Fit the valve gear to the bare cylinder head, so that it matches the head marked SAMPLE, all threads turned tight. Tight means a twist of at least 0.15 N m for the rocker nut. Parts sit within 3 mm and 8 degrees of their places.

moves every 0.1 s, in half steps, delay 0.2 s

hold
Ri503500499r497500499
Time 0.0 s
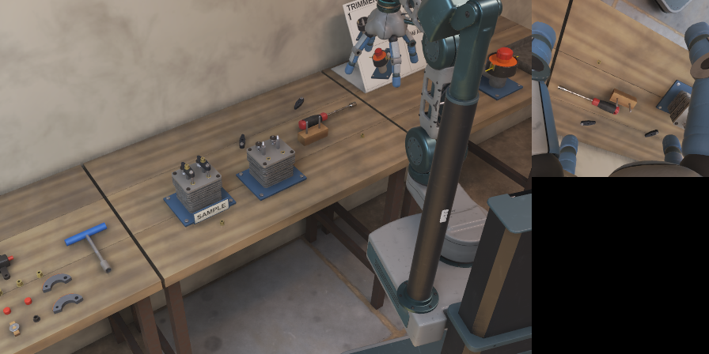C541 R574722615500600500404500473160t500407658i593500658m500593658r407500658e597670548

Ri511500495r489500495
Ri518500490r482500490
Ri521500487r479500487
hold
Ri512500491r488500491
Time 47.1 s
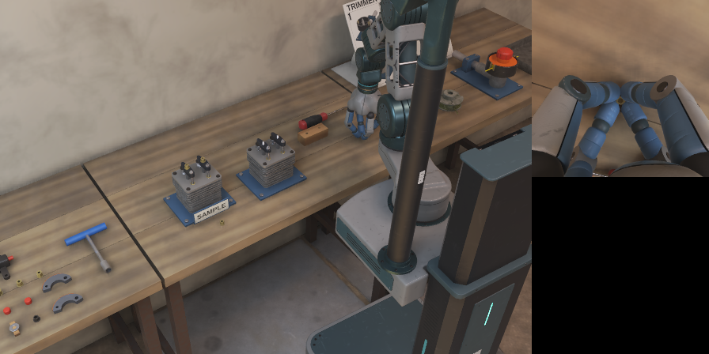C541 R570796637500600500402500481009t500487658i513500658m500515657r485500658e580673596

Rt500504497i493500496m500494496r508500496
hold
Rr506500497
hold
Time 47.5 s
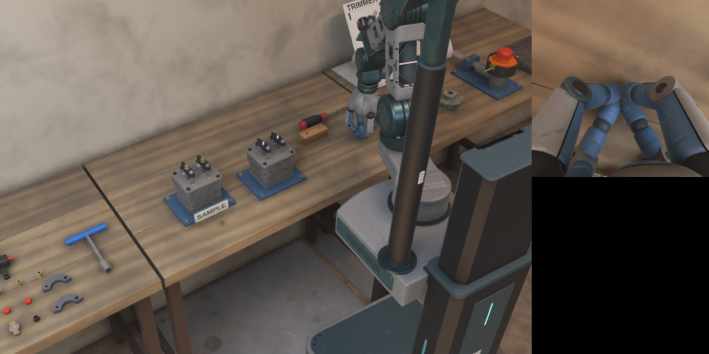C541 R570796637500600500402500481006t500489658i512500657m500514657r486500657e580673596

hold
R498506499
R498504499
R498500499
R498498499
R498494499
R500486500
R498474499
R493464496500496500500
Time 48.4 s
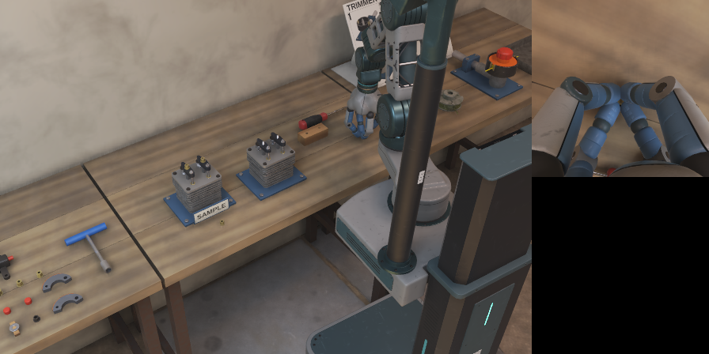C541 R570796637500600500402500481006t500489658i512500657m500514657r486500657e580673595

R474454482500478500500
R451446469500458500500
R433446457498444499500
R426450449498438499500
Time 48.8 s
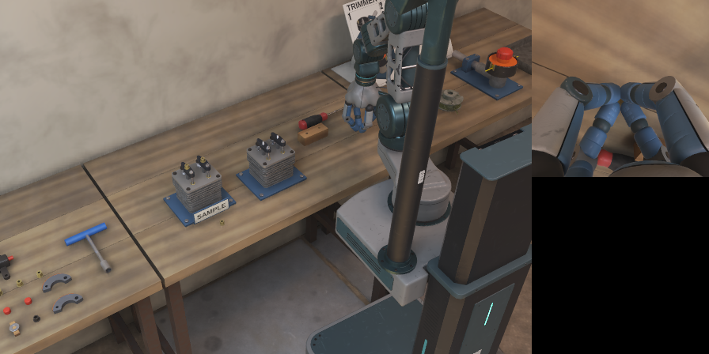C541 R566787635500600501405500470006t500489658i512500657m500514657r486500657e581671588

R421452449497436501500
R421452449499436502500
R421452449500436500500
R422450447498434499500e497502472
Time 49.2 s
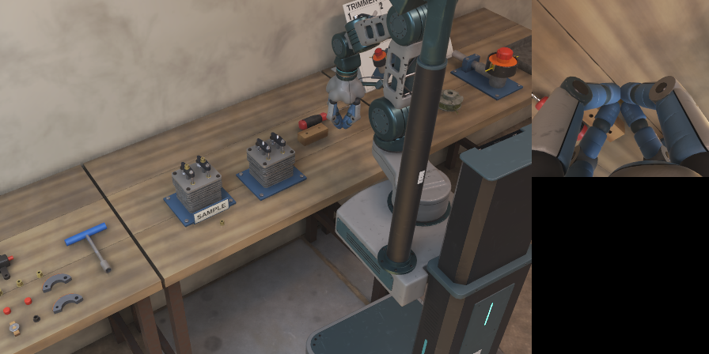C541 R550776624500600500427500432006t500489658i512500657m500514657r486500657e582670575

R421450449497436501500e494502481
R421452449497436501500
R422456447500438500500
R418458447500438500500
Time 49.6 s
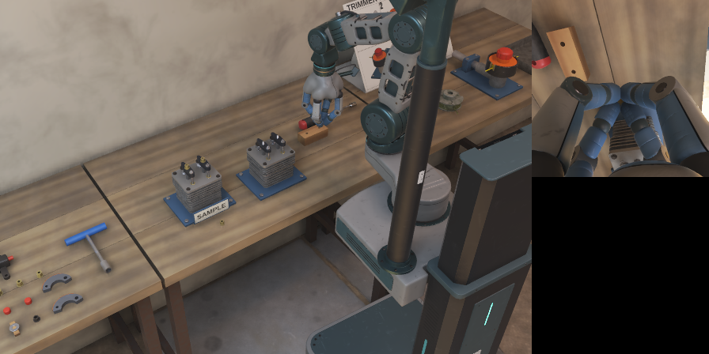C541 R534765613500600500467500406006t500489658i512500657m500514657r486500657e582671568

R416464445497438501500
R414472444497436501500
R414482444499432502500
R414490442500432500500
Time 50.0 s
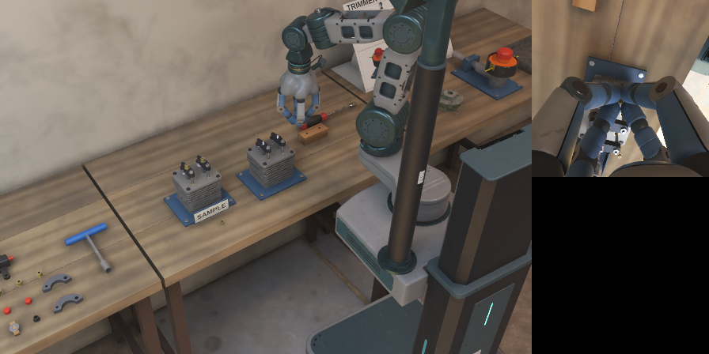C541 R516757602500600500512500401006t500489657i512500657m500514657r486500657e578670569

R421500446500438500500
R429506454499448502500
R454516471499466502500
R477522484499484502500
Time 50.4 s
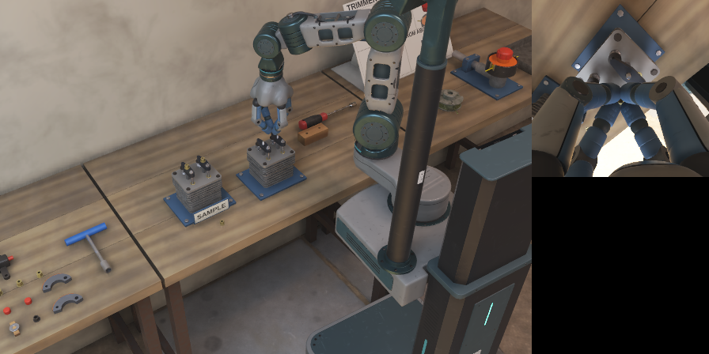C541 R501755591501600500553500415006t500489657i512500657m500514657r486500657e566670570

R493516496
hold
R502500501
hold
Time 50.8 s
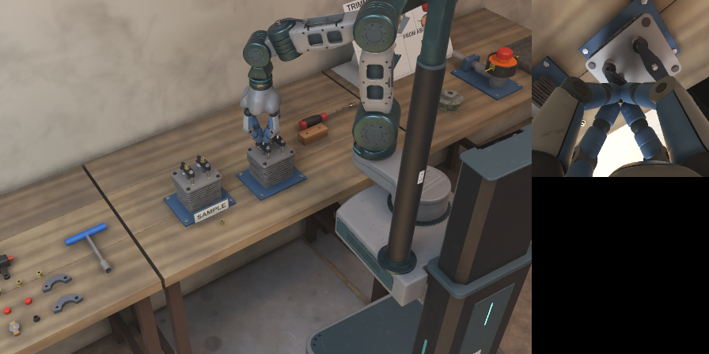C541 R494759587500600500566500425006t500489657i512500657m500514657r486500657e560670571

R500500500500498500500
R501504503500494500500
R501506503500492500500
R501506503500492500500
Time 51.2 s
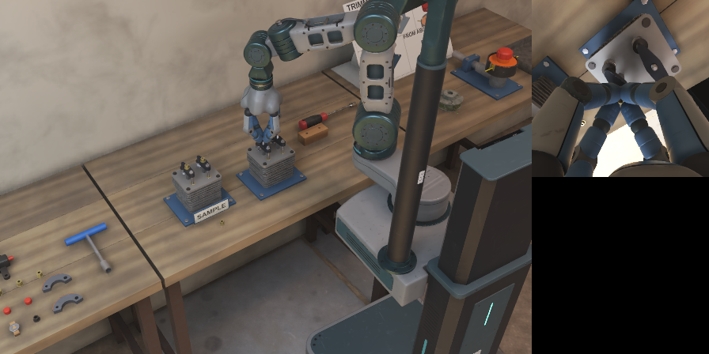C541 R494759587500600500567500425006t500489657i512500657m500514657r486500657e560670571

R500506500500490500500
R500506500
R500506500
R501506498
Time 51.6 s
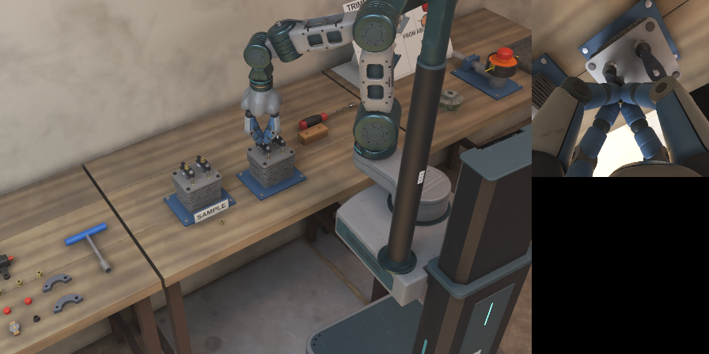C541 R494760587500600500571500430006t500489657i512500657m500514657r486500657e560670571

R501506498
hold
hold
R500502500500550500500i493501496m500493497r508501496
R501502498500600500500i492501496r508501496
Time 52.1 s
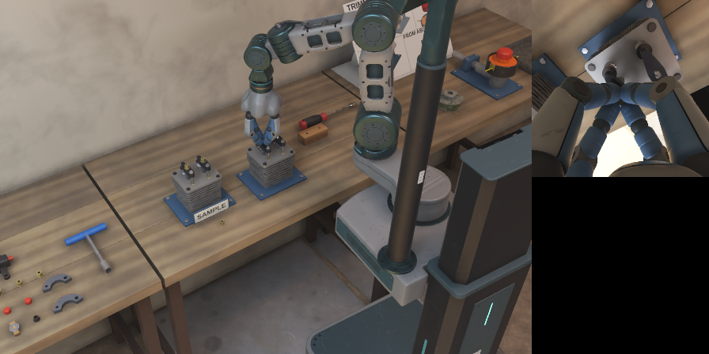C541 R494761587500600500571500430006t500489658i512500657m500514657r486500657e560670571

R501502498500622500500t500504498i492501496r508501496
R500502500500624500500i492501496r508501496
R498502499500624500500i492501496r508501496e491498474
R498500499500624500500i492501496r508501496
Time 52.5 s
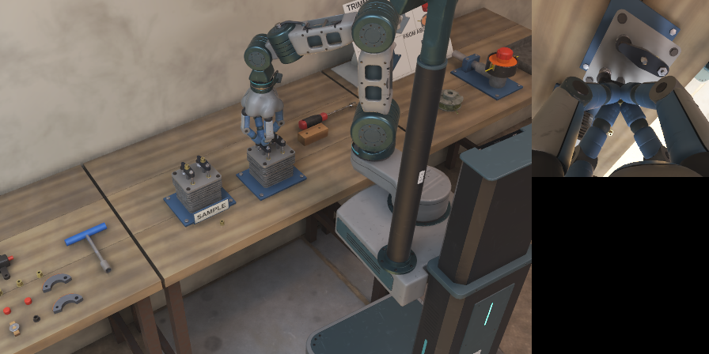C541 R494761587500600500533500406006t500489658i512500657m500513657r486500657e559670569

R498500499500624500500
R498500499500624500500
R498500499500624500500
R498500499500624500500
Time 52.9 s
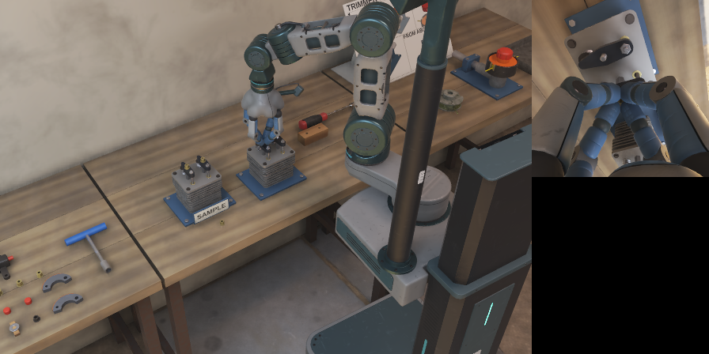C541 R494761587500600500447500415006t500489657i512500657m500513657r487500657e558670565

R499500502500624500500
R499502502500622500500
R499502502500622500500
R499500502500622500500
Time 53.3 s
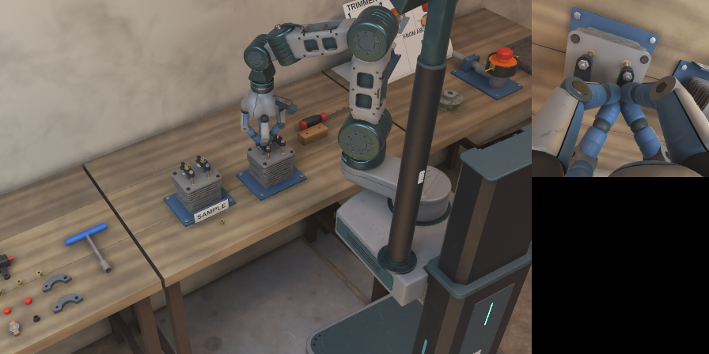C541 R494761587500600500400500501006t500489657i512500657m500513657r487500657e556670560

R499500502500622500500
R499502502500622500500
R501502503500622500500
R502500501500622500500
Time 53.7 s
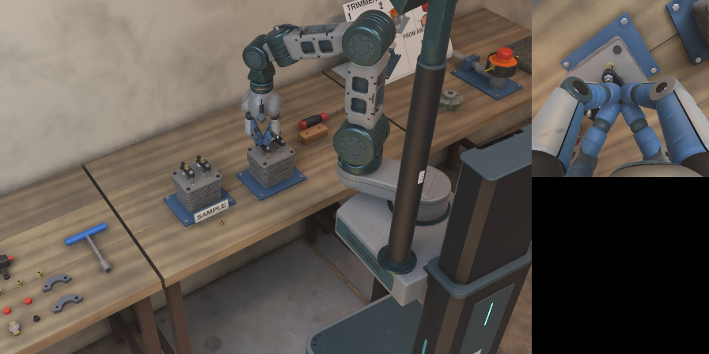C541 R494761587500600500438500578006t500489658i512500657m500513657r487500657e554670555

R502500501500624500500
R502502501500624500500
R502502501500622500500
R502500501500622500500
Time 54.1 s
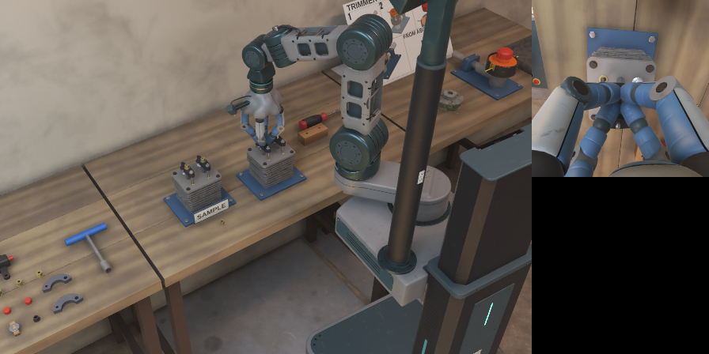C541 R494761587500600500523500597006t500488658i512500657m500513657r487500657e551670551

R503502499501622498500
R503502499501622498500
R503502499500622500500
R503502499500614500500
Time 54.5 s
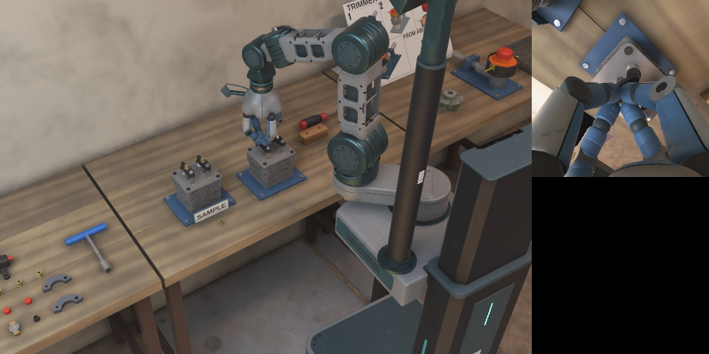C541 R494761587500600500591500543006t500488658i512500657m500513657r487500657e548670547

R501502498500572500500
hold
R501500498500504500500
hold
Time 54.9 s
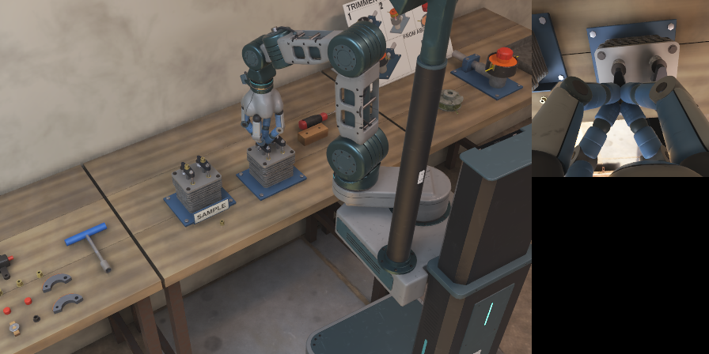C541 R494761587500600500596500472006t500488658i512500657m500513657r487500657e546670544

hold
Rt500504498i494500497m500495497r505500497
R501500498t500501499i498500499m500498499r502500499
Rt500499500i501500500m500501500r499500500
Rt500497500i503500500m500503500r497500500
Rt500495500i505500500m500505500r495500500
Rt500488499i511500499m500510500r490500500
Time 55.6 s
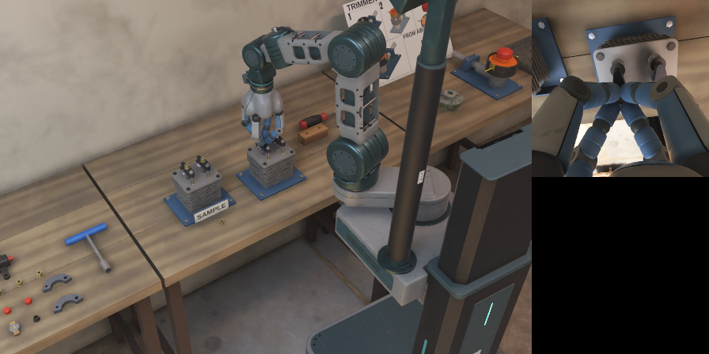C541 R494761587500600500594500467007t500487658i513500658m500514657r486500657e546670544

Rt500491500i509500500m500507500r493500500
Ri505500500
R500492500
R500478500
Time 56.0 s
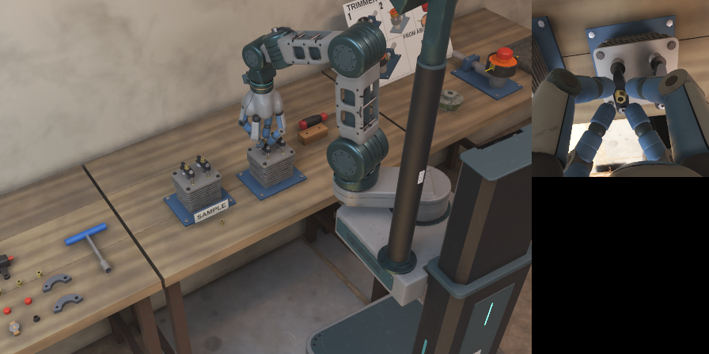C541 R494761587500600500595500467026t500477657i522500657m500522657r478500657e546670544

R496468492502488501500
R485474475504460501500
R475488459504432501500
R467506446504410501500
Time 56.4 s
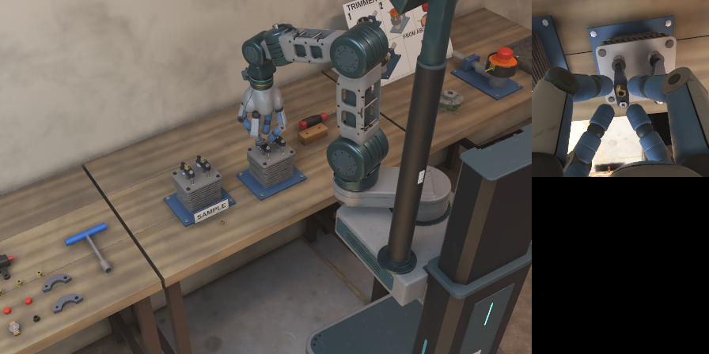C541 R494758587499600500595501468028t500476658i523500657m500523657r477500657e548670543

R464518439504400498500
R463522436504396498500
R462522435506394499500
R462522438506394499500
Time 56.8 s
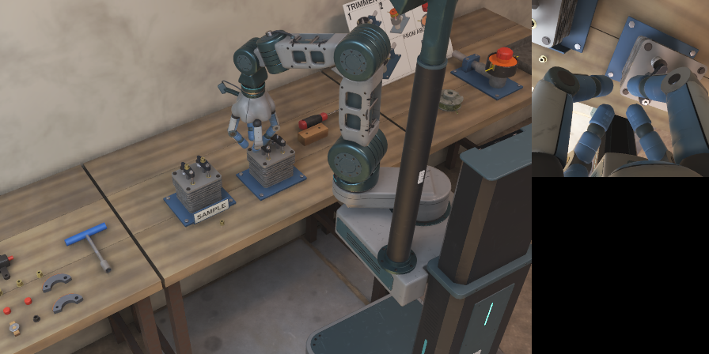C541 R487758576498600503595501530028t500476658i523500657m500523657r477500657e548670540

R461520437505396496500e480502491
R459522436505398496500e473504489
R460524434507400497500
R462528435507398497500
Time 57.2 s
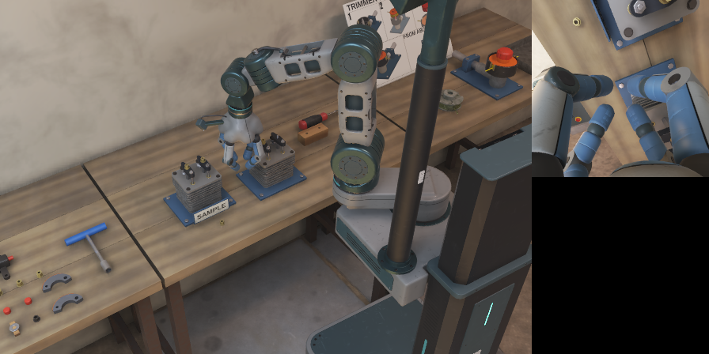C541 R479762562497600506547496588028t500476658i523500657m500523657r477500657e545670539

R463532441505396496500
R469538453506396495500
R479542464509396494500
R489544478509398494500
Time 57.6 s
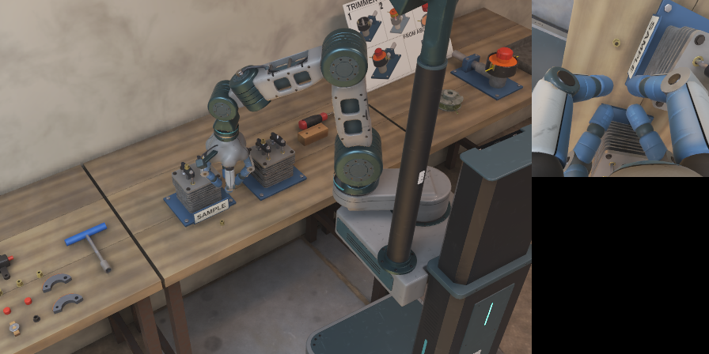C541 R471768549495600508474492596028t500476658i523500657m500523657r477500657e538671537

R493550488507400493500
R498562496507402493500
R501566498506418495500
R503554499506454499500
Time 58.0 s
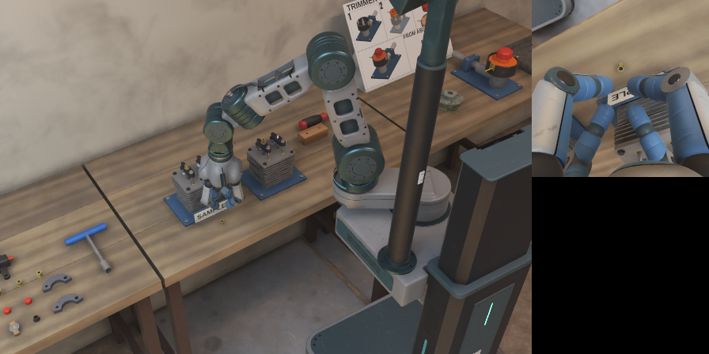C541 R467778543494599510415490551028t500476658i523500657m500523657r477500657e531673538

R502534501504484501500
R502514501
R500504500
hold
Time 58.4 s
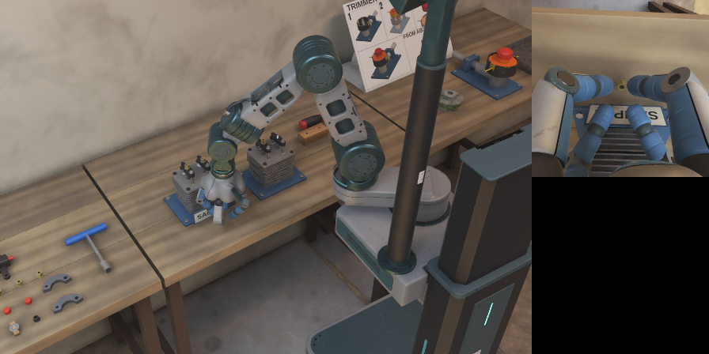C541 R467790543492599512401491514028t500476658i523500657m500523657r477500657e525676538

hold
R499512502t500502499i497500499m500498499r502500499
R498524503t500505498i492500497m500493497r507500497
R496528502t500502499i497500499m500498499r502500499
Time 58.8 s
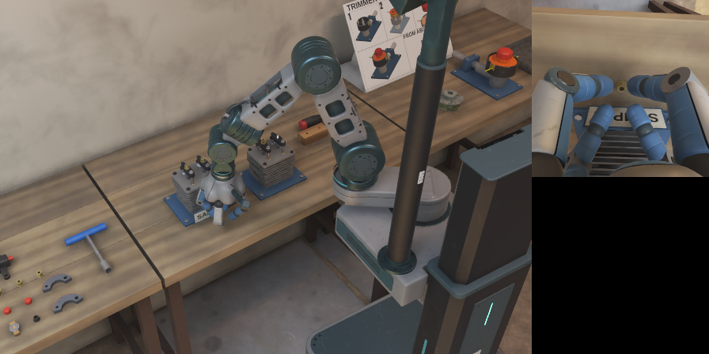C541 R467790543492599512401491514028t500476658i523500657m500523657r477500657e524676538

R497524501t500502499i496500498m500496499r504500499
R500516500t500502501i499500502m500499502r501500502
R502508501
Rt500502502i499500502m500498502r502500502
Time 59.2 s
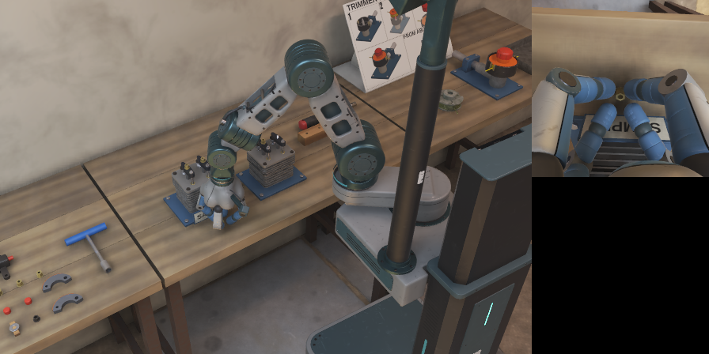C541 R467795544492599512401491514020t500479656i518500656m500519655r481500656e520678538

R502504501t500503501i497500501m500496501r504500501
Rt500504500i496500500m500495500r505500500
R501506498t500505500i495500500m500494500r506500500
R508506488t500505500i495500500m500494500r506500500
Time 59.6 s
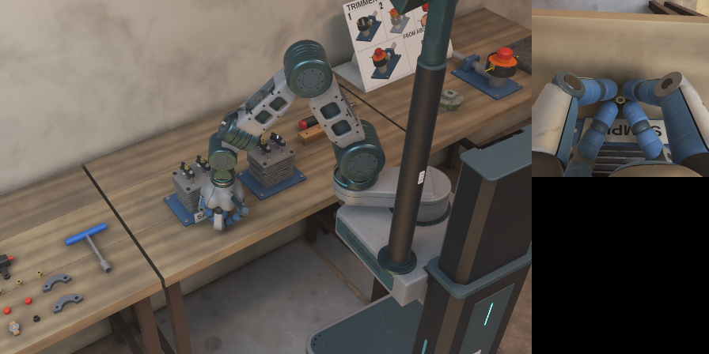C541 R467796543492599512401491514015t500483658i516500657m500517658r483500658e520678538

R515504478t500504500i501500500m500499499r501500499
R519504472t500501499i497500498m500494496r506500496
R519504472t500501498r507500496
R512504482t500500499i498500500m500498500r502500500
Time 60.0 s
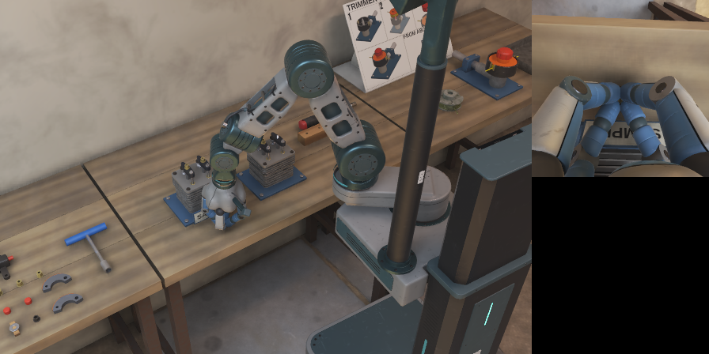C541 R468796542492599512402490515006t500488657i512500657m500513659r486500659e521678537

R506502492t500499501i501500501m500501502r498500502
R503500499t500497501i504500501m500504501r496500501
R503498499498500499500t500495500i506500500m500505500r495500500
R502488501493500496500t500487500i513500500m500512499r489500499
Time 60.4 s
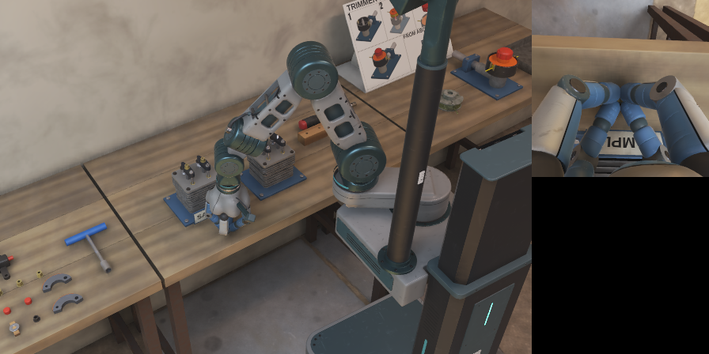C541 R470796538492599512402490515008t500487657i512500657m500514659r486500659e522677535

R499476502487500491500t500490500m500508499r492500499
R497470505483500489500t500495500i506500500r496500499
R497474505485500490500i501500500m500500499
R498484503492500494500t500501500
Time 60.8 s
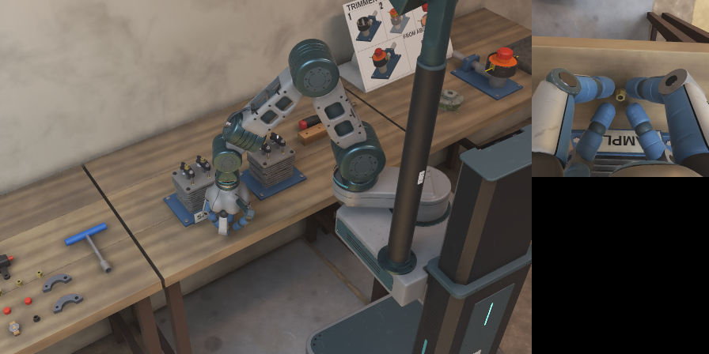C541 R471794538495600507401494515028t500476657i523500657m500523658r477500658e523676537

R499494502497500498500
hold
hold
R500508500500496500500t500501500i498500499m500498499r503500499
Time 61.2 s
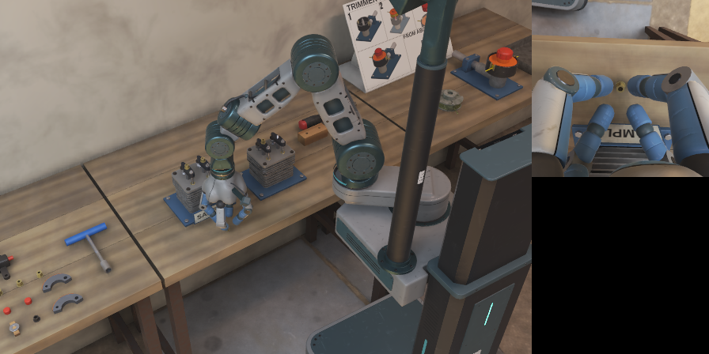C541 R470790538500600500401500515028t500476657i524500657m500524657r476500658e524676541

R499514502500490500500t500503499i494500498m500494498r507500497
R499520502t500501500i499500500m500499500r502500499
R502522501t500503499i496500498m500495498r505500498
R503520499t500500501i501500501m500501501r499500501
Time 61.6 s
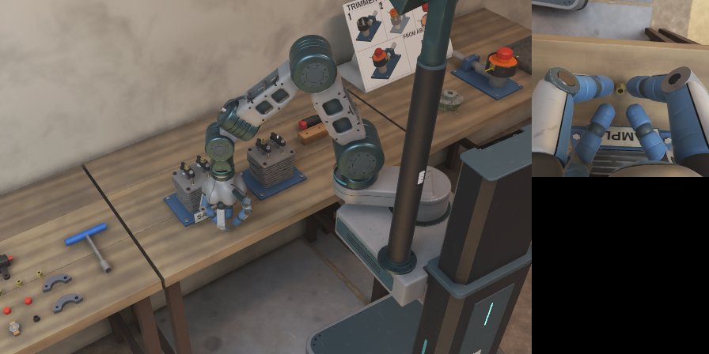C541 R470791538500600500401500513026t500477657i523500657m500523657r478500657e523677541

R500516500t500502499i497500499m500497499r503500499
R500512500t500503501i499500502m500498502r501500502
R500508500i498500501r502500501
R500504500t500503501i498500501m500497501r502500501
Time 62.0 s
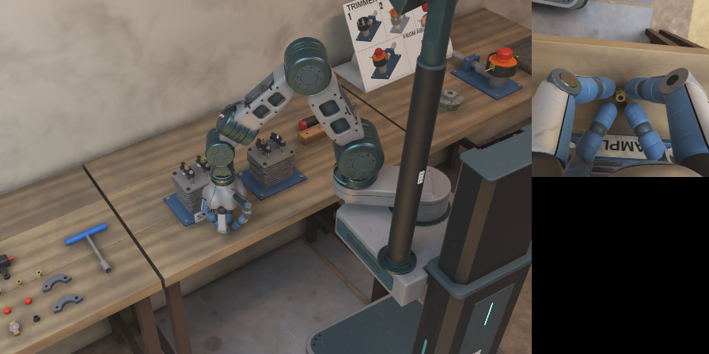C541 R470796538500600500401500511021t500479657i520500656m500519656r481500656e520678541

R500506500t500505500i496500500m500495500r504500500
Rt500505500i496500500m500495500r504500500
R500508500t500505500i496500500m500495500r504500500
Ri496500500m500495500r504500500
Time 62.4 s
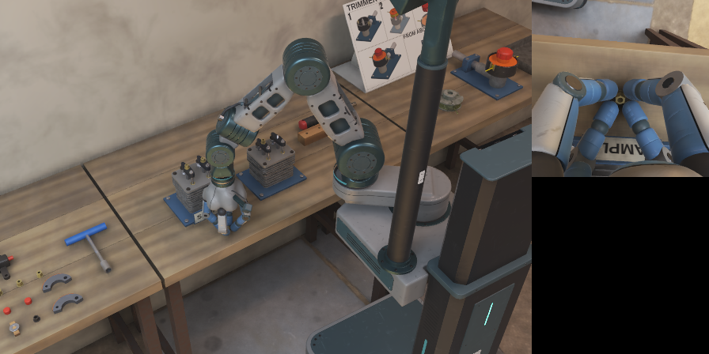C541 R470796538500600500401500511013t500483658i517500657m500516657r484500657e519678541

Rt500500499i496500500m500500499r499500500
R502510501t500502499i499500500m500498499r501500499
Rt500505498i495500497m500493497r506500497
Rt500506498r508500497
Rm500493497
